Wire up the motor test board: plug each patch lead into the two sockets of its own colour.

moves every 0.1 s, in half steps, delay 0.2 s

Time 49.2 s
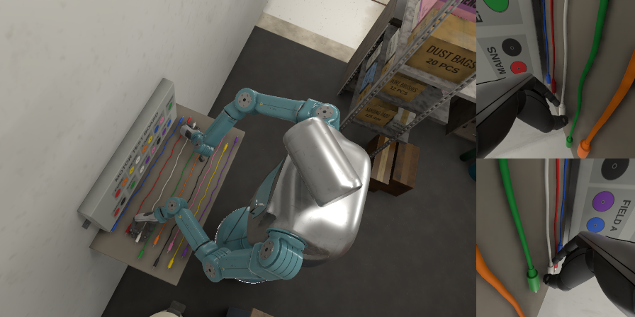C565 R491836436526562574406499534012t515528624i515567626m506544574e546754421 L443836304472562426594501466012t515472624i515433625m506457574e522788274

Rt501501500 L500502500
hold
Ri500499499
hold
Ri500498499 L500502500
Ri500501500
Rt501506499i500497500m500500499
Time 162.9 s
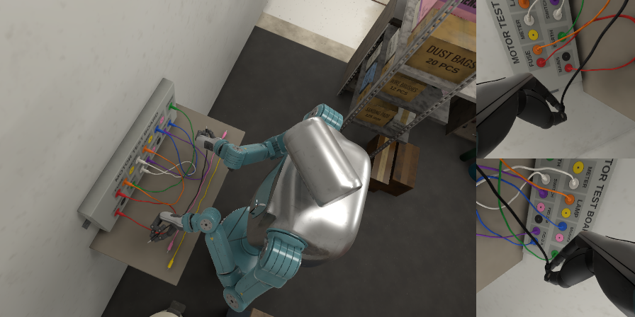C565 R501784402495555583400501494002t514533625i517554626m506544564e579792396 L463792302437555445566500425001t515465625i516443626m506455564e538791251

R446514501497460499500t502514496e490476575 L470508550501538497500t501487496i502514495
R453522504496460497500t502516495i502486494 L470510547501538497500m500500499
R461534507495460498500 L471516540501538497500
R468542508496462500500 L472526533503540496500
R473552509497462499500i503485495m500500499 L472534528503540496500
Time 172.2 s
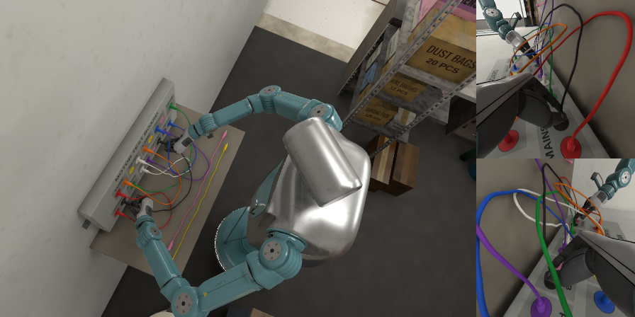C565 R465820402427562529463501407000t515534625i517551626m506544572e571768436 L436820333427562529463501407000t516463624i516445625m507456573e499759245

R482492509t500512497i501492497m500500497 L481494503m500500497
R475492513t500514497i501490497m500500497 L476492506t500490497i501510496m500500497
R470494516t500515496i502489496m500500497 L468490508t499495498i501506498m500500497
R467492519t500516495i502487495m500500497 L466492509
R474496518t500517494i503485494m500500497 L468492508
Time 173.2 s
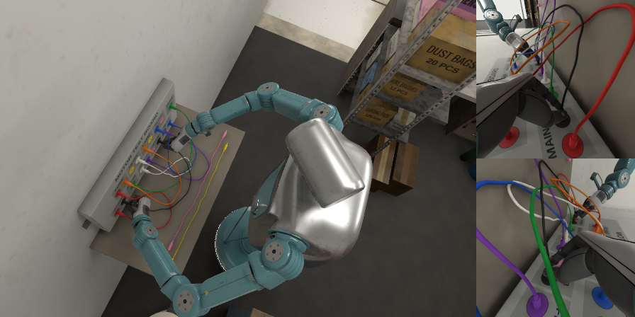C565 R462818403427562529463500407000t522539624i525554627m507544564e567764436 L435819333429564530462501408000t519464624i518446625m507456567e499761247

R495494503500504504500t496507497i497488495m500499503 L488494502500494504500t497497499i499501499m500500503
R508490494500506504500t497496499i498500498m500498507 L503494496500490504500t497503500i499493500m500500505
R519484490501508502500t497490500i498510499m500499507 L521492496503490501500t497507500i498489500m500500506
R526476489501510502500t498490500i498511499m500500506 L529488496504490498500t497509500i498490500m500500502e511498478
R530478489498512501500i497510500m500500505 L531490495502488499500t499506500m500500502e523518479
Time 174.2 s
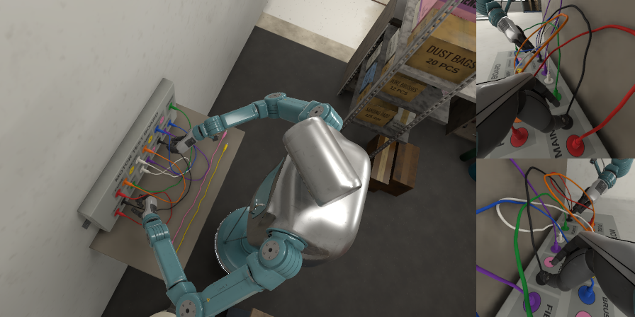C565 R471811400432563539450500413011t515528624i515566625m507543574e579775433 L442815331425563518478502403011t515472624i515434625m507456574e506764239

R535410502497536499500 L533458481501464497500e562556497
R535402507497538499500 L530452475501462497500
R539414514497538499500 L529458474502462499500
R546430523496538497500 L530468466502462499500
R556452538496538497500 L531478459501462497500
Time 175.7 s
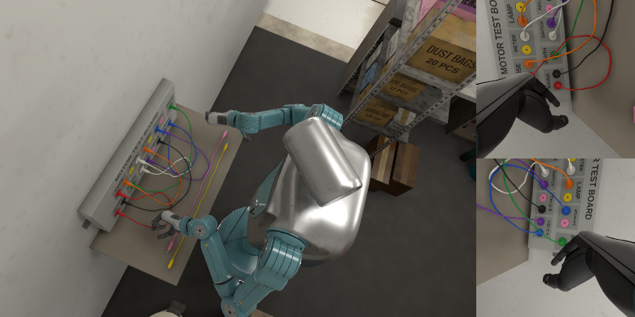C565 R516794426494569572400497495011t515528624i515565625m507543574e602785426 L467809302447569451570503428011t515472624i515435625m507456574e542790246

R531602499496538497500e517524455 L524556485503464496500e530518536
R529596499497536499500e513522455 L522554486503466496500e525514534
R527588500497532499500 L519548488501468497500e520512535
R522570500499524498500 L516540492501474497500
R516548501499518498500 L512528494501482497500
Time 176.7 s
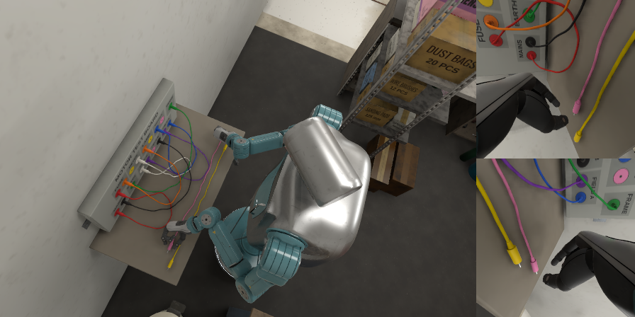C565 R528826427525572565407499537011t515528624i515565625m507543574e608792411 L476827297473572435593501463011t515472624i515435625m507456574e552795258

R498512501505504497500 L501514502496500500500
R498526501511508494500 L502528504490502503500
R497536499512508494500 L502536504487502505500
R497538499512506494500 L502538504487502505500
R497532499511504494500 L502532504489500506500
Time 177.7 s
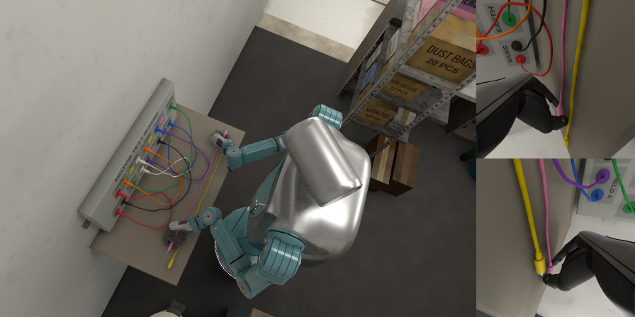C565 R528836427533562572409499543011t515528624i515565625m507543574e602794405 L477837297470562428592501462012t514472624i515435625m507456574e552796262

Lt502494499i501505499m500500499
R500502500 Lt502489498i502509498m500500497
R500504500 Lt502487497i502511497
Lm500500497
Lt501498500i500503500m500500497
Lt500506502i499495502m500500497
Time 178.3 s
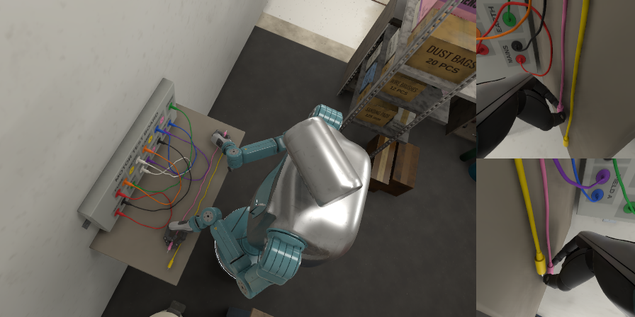C565 R528836427533562572409499542011t514528624i515565625m507543574e602794405 L476836297470562428592501462000t515463622i516440624m507456570e552796262

hold
Rt501502500i500497500 Lt501503501i500497501m500500501
R500504500t501504500i501495500 L499504498t501495499i501505499
Ri501494500 Lt502490497i502509497m500500499
R500506500t501505500i501494500 L499506498t502489497i502510497m500500497
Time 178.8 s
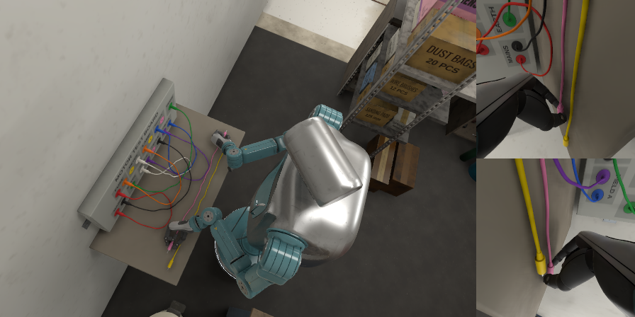C565 R528836427533562572409499542009t514530624i515564626m507543574e602794405 L476836297469562428592501462003t515465624i516439625m507456569e552796262

Rt501504500i501493499 Li501510497
Rt501504500i501492499 Lm500500497
R503506501t501505500i501491499 Lm500500497
Rt501505500i501491499
Rt501505500i502490499 Lm500499498
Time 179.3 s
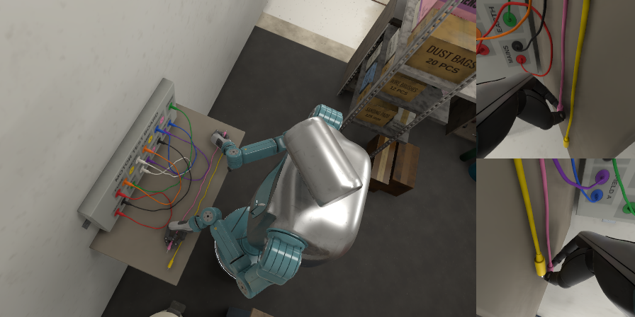C565 R527836427532561572409498542003t514534624i515561627m507543574e602794405 L476836297469562428592501462000t515463623i516440625m507456565e552796262

Rt501503499i501491498
Rt501507497i502487495m500500498 L504500498
R503504501t502511496i503483494m500500497 L503478501499502498500
Rt502512496i503483494m500500497 L503450505499506498500
Rm500500497 L503420519500516500500t500496499i501505499
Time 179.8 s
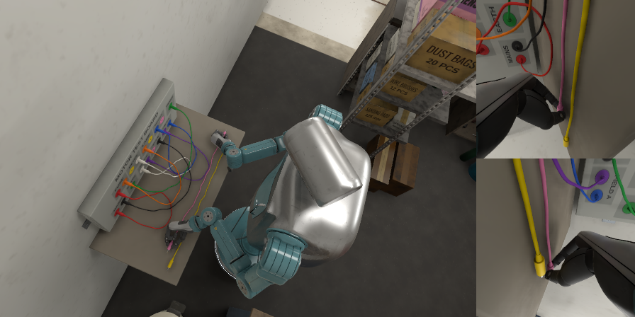C565 R527836427532561572409498542000t515536624i516558627m507543572e602794405 L476833298469562428592500461000t515463623i516441625m507455563e552796262

R504498498m500500497 L506404533500524500500t500499500i500502500e485496485
R504478498499496498500m500500497 L509404552500530500500m499500501
R499450498499490498500t501510497i502486495m500500497 L509412565498534501500t500497499i500504498
R495430496499478498500t500506498i501490497m500500497e516488535 L511418573498534501500t500497499i500503499
R492420493500468500500t500505499i501492498m500500497e521484548 L513420577500534500500i500504499m500500502
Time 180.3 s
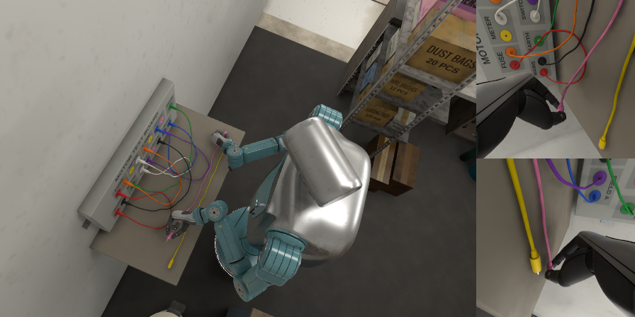C565 R528831427530562573408499539000t515536624i516557626m507544568e603794407 L478812308454562437581500441001t515464624i516440625m506455564e548795260

R487420489500462500500t501507498m500501498e518482547 L514422578500534500500
R483424484500462500500t501509497i502491497e512482544 L514426578500534500500
R481428481500462500500i501492497m500501499 L511430582500532500500
R478430480502462499500t500507498 L509434586500534500500
R478430480502462499500m500500501 L504448593500536500500
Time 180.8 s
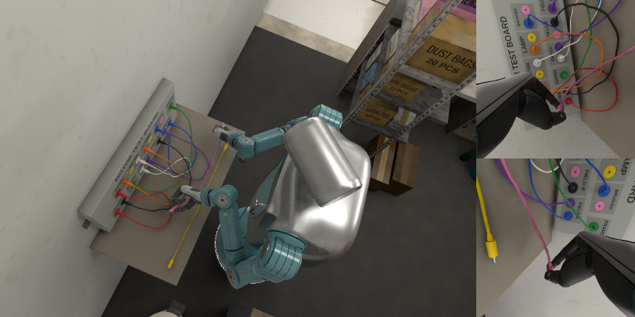C565 R522809423503562579400500504001t515535624i516557626m507545565e607789419 L481790333435562456557500418001t515464624i516441625m506455565e540795273

R477430478500462500500i501492498 L500462599500536500500
R474434480500462500500 L494478605500534500500t501496499i501504499e448476547
R472438481500462500500 L491490608500534500500t501495499i501505499e438470537
R466448482500460500500 L489498608500534500500t500493498i501506498m500500499
R461458482500460500500t501508498 L488504606500536500500t500492498i501508498m500500498
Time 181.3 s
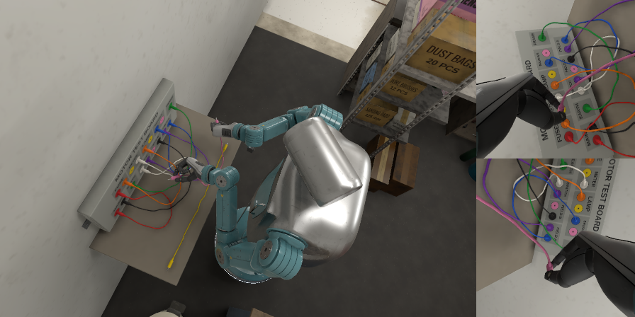C565 R514791417475561575405500469001t515534624i516557627m507545566e604783429 L479783361424562478528500404001t515464624i516441625m506455565e528790287

R454470486500462500500 L484518599502538499500t500492497i501509497
R446482488500462500500 L478534588502538499500t501490497i501509497
R439496487498462501500 L473560566502538499500
R435506489498462501500t501509498i502491497m500500499 L471584544502538499500i502510497m500499499
R432514491500460500500t501510497i502489496 L468600526500538500500
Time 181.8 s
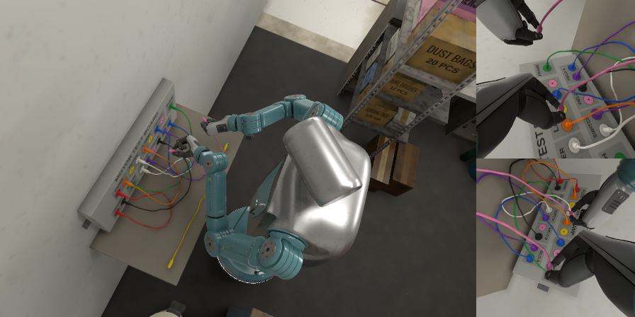C565 R500786413451561562422500438001t515535624i516557627m507545566e598776437 L474792384421562504495499400000t514463623i516441625m506455564e521784293

R428518492500460500500t501512496i502488496m500500498 L464606514500536500500
R427518498499460498500t502513496i502487496 L462598509502532499500
R428518501499460498500t501514495i502486495m500500498 L461584507502528499500
R434518507500464500500 L464558505500520500500
R443516512500468500500t501513496 L472536503500514500500
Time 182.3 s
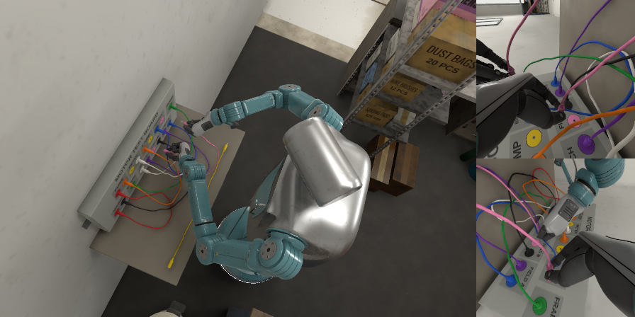C565 R480790411433562541449501414001t515535624i516557626m507545563e588768443 L465815389425561526467499406000t514463624i516442625m506454563e513781286

R459512512500476500500 L486518503t502491498i501509497
R473506509498484501500 Lt501495499i500505498
R487504505t501511496i502489496 Lt501496499i500504499m500501501
Rt501508498i501493498 Lm500501502
Rt501507498i501494498m500500501 L499500498
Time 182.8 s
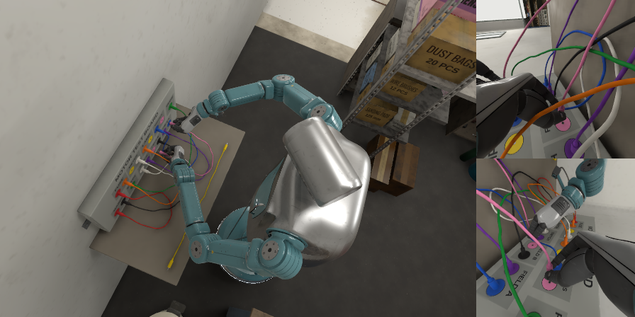C565 R472792413427561530463500407001t515535624i516556626m507545563e581760446 L463818390427561529462499407001t515464624i516441625m506455563e509778287

Rt501508498m500500502 Lm500500502
Ri501493498
Rm500500502
R496500502499500498500 L496500502499500498500
R490500503500502496500 L490502503497498495500
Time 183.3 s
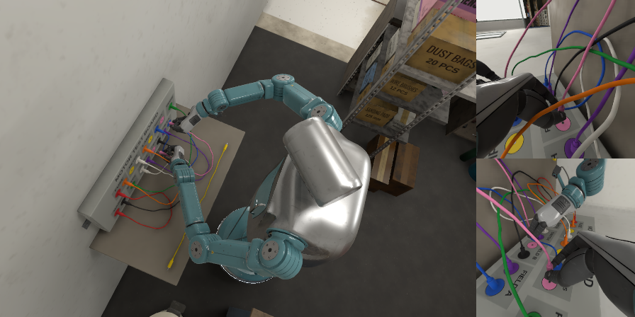C565 R472792413427561529463500407001t515535624i516558627m507545565e581760446 L463818390427562529463500407001t515464624i516441625m507455565e509778287

R484500504499502494500 L487502505498498492500
R480500506496502493500 L486502503497498490500
R482500505497502495500 L487500505496498493500
R487500505 L488500504
R489500506 L491502505
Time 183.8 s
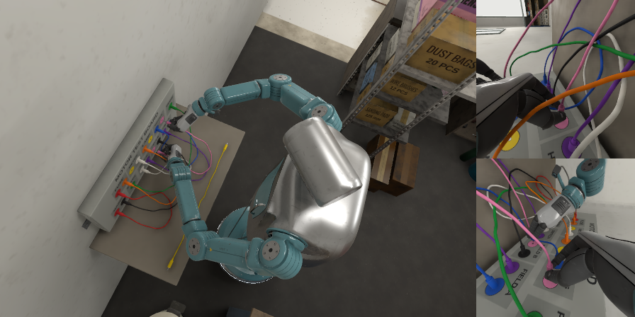C565 R468792414430565530461500408001t515535624i516558627m507545566e577759445 L459819391430567526464499407001t515464624i516441625m506455565e507774289

R491498505 L490500503
R493500504 L492500502
hold
hold
hold
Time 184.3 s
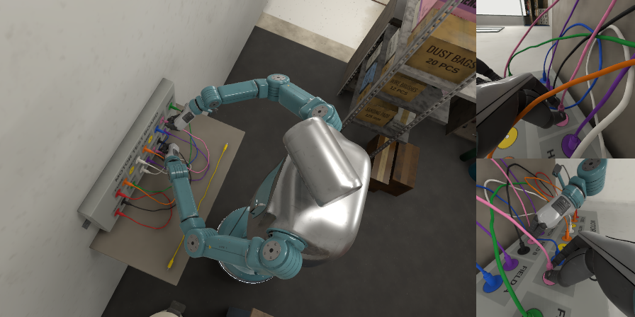C565 R466792415430565530461500408001t515535624i516558627m507545566e575759445 L458819391430567526464499407001t515464624i516441625m506455565e506773291

R496500500t501510497i502488496 L496500502t501492498i501509497
R494500501t501511497i502487496m500500499 L495500503t501491497i501510497m500500499
R495500503t501512496m500500498 L492500502t501489497i502511497m500500498
R493500504t500513496i502487496 L492500502t501487496i502513496
R493500504t501515495i503485495m500500498 L492500502t502485495i503515494
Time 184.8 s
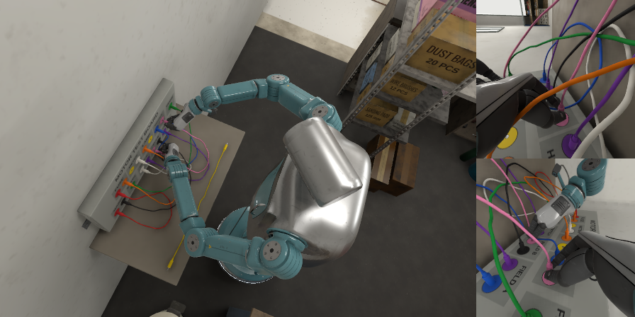C565 R466792415430565530461500408001t515535624i516557626m507545565e575759444 L458819392430567526464499407000t515463624i516441625m507455565e505773291

R492500506t501517494i503482493 L489500501t502483494i503518493m500500499
R492502506t501520493i503480492 L488502502t502481493i503520492
R489502506t502522492i504478491 L488502502t502478491i503521491
R489500506t502524491i504477490 L488500502
R489500508 L485500501
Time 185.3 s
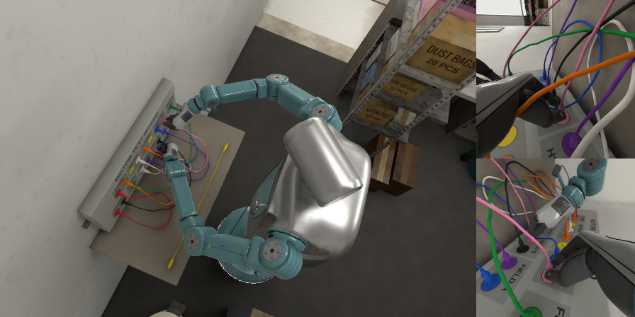C565 R465792415430566529461500408000t516536624i516556626m507545563e574759444 L456819392430567527464499407000t516462624i516442625m507455563e505772292

hold
R491502505500500500500t501522491
R491502505
hold
Rt501517494i501482493 Lt502480492
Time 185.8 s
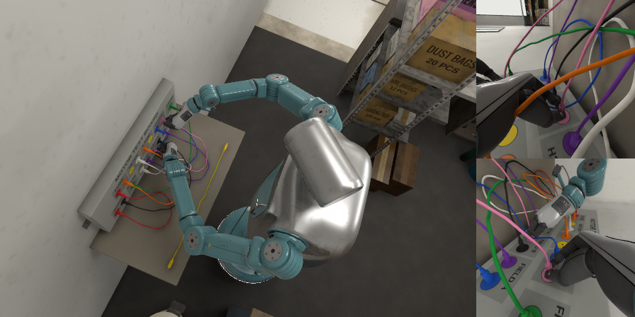C565 R464792416431566529461500408000t516536624i518556627m507545563e573758444 L456818392431567527464500407000t516462624i518442626m507455563e504771292

R493502504t500506498i500494498 L491502500t501486495i501516494m500500502
R496502502t500499500i500501500 L494502501t500497499i499506498m500501507
R498500501t500499500 L496502500t499505501i499498500m500501507
R502502499t500498500i500501500 L500502500t499506501i499497500
R511506494501500502500t500498500i500502500 L506504499502500504500t499505500i499497500m500500502
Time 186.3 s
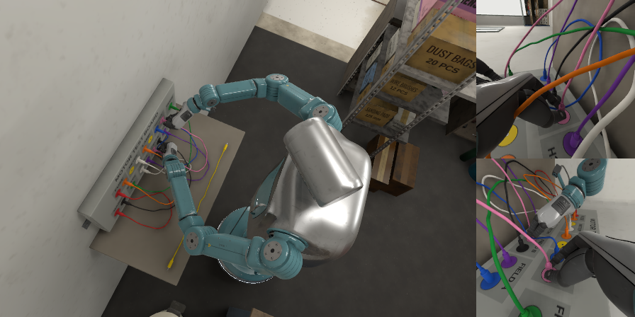C565 R464792416430566529461500408002t516534625i519559627m507545563e574758444 L456818392430567526464499407001t516465624i516440625m507456569e505772292

R519510490503498505500t500496500i500504500 L514506497503502505500m500500502
R524508490503498505500t500496500 L520506494504502507500t500501500m500500502
R522504491501498506500 L520504492504502507500m500500502
R512504494t500501500i498501499m500499505 Lt500499500m500500502
R504502500501500502500t500503500m500498507 L505502497501500502500t500499500m499500502
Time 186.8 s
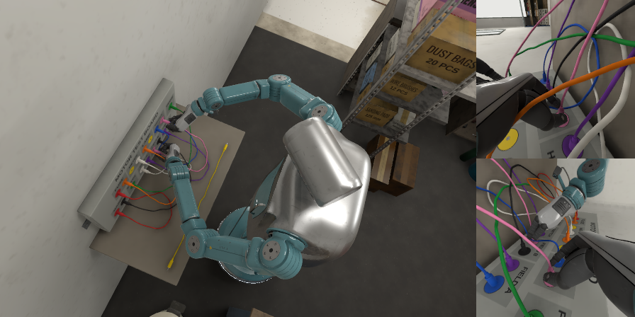C565 R469793414428562529462500407009t516529625i519562627m507545563e578760445 L459819391428563529463500407006t515469625i515438625m507456572e507775289

Ri498499499m499499509 L500500500i500501500
R500500500 Lm500500501
Ri499499500m500500502
Rm500500502
Rt499505500i500494500 Lt500495500i501505500
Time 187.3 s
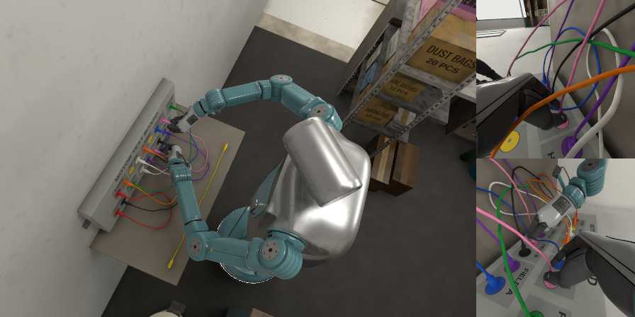C565 R469793414427562530462500407005t516532625i516562626m506543572e579761445 L460820391427562529463500407005t515468624i515439626m506457574e508776289

L501498502
Rt500506500i501493500 Lt500495500i501506500
R498500501t500501500i501493500 L501498502t500500499i501506500
Rt500503499i500496499 Lt500497499i500503499
Rt501508497i501492496m500500498 L498500501t500491498i501508497m500500499
Rt501514496i502488495m500500497 Li501507497m500500497
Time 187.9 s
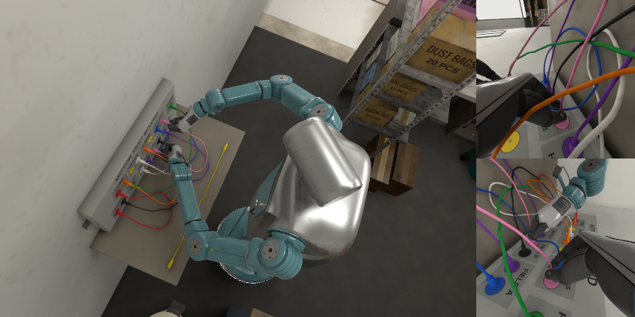C565 R469793414427562530462500407000t515536625i517555627m506543574e579760445 L460819391427562529463500407000t515465625i516444626m507457574e508776289

Rt501516495i502486494m500500497
R496498502m500500497 L495500503m500500497
R493498504m500500497 L490500503t500491497i501508497m500500497
R488496506t501513496i502488496m500500497 L484498504t500492498i501507498m500500497
R482496509t501514495i502486495m500500497 L478498505
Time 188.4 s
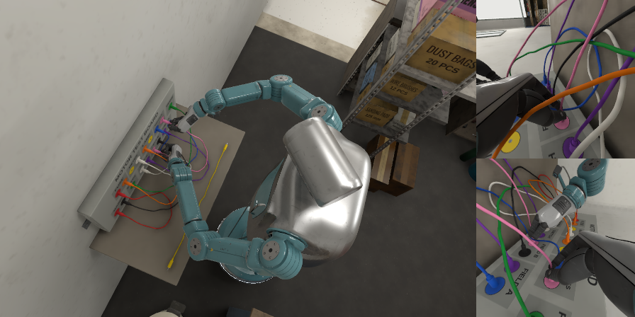C565 R469793414427562530462500407000t515538624i516554626m506543570e579760445 L460819391427562529463500407000t516463625i516445626m507456571e508776289

R476496515t501515495i503485495m500500497 L469500505
R472496519m500500497 L464500505
R473496517m500500497 L466500504
R477496517i501485494m500501498 L468498503
hold
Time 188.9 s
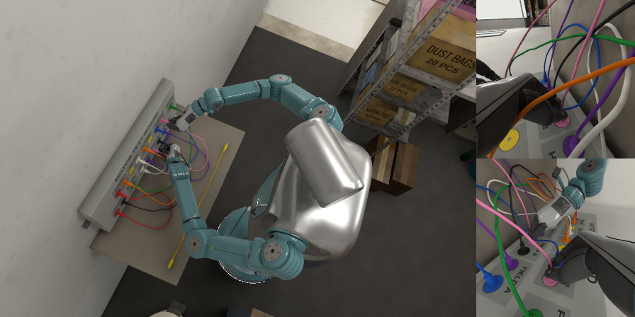C565 R467792414428563529463500407000t518538625i519554626m506543565e576759445 L458819392428563529462500407000t519463625i517446626m507456568e506773291

hold
hold
hold
R490496507t499514495i501486494m500501499 L493498499
R506494499501506502500t498507497i500493496m500500503 L517490493501494502500t496497498i499501499m500500502
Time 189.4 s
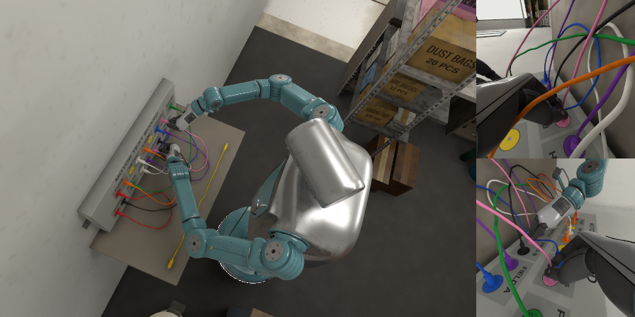C565 R467792414428563529463500407000t518538625i518554626m506544564e576759445 L458819392428563529462500407000t519463625i517446626m507456568e506773291

R528486485501516502500t498496499i499504499m500500506 L543468482503484501500t497505499i499494500m500500504
R551474476498524501500t498490500i498511500m500499510 L564444467502476499500t499510500i499489500m500500506
R561468475497530499500t499490500i498511500 L552418457502470499500m500500502
R556470482497532499500i498508500m500500505 L529406456502468499500i499494500m500500502
R549476490497532499500t500497500m500500502 L511404456501468497500
